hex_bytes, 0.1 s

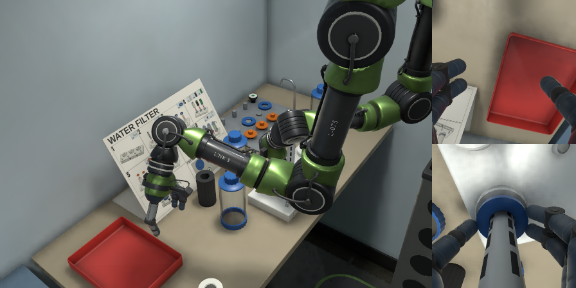R 117 894 997, 1 100 -1, 65 -1 -76, 51, tips 0 -37 145, 12 32 147, -12 30 147. L -174 805 771, 2 100 4, -50 4 -87, 79, tips 0 49 146, 12 -48 147, -12 -48 147. Base. Camera 1774, -4 60 80, 100 6 0

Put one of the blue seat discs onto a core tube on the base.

8068037B18008008008CC8007EA8008008148018008148018008008008008008005E8800800800800800800800800800800800800
